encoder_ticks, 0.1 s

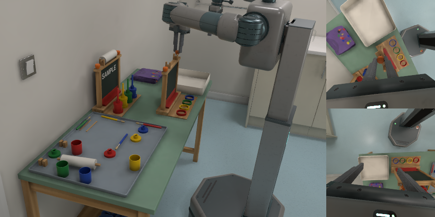R joints 104 75 -90 131 -79 97 -123, 423 -385 1189, 1 0 -100, 0 100 0, 128. L joints 91 -12 -96 67 93 -85 157, 584 -207 1079, 0 1 -100, -98 21 0, 28. Torso joints 851. Base. Camera -208 1606 1671, 38 -80 -46, -89 -46 6
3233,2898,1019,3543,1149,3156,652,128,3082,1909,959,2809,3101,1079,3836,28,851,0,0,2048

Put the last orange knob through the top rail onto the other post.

3233,2897,1019,3543,1149,3156,654,128,3074,1904,956,2804,3095,1085,3835,0,851,0,0,2048
